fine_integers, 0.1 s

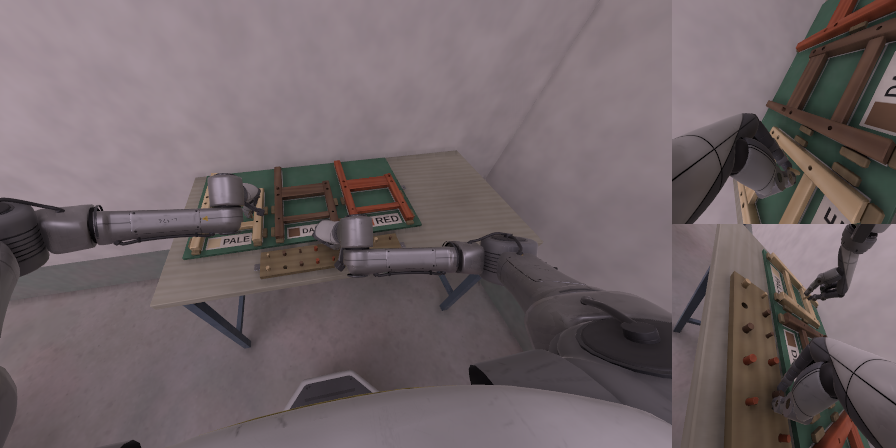R 555 -71 21, 24 -21 -95, 67 75 0, 1, tips 16 37 134, 18 61 135, 7 47 74, -11 44 66. L 700 184 75, 11 29 -95, -94 34 0, 0, tips 17 -39 134, 18 -58 136, 7 -49 68, -11 -47 60. Base. Camera 132 -13 638, 63 -11 -77, -17 -98 0
55522,-7123,2104,10111,26484,-1695,94,1631,3705,13427,1755,6113,13548,707,4725,7373,-1077,4424,6590,70011,18445,7488,-16452,23487,2629,0,1670,-3944,13432,1786,-5759,13616,682,-4868,6784,-1072,-4667,5988,0,0,0

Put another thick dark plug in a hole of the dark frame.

55521,-7089,2218,10110,26485,-1695,0,1634,4131,13343,1818,5685,13411,707,4715,7346,-1076,4448,6591,70011,18450,7490,-16454,23487,2625,0,1672,-4854,13131,1915,-4861,13306,680,-4829,6826,-1074,-4670,5980,5,0,-1
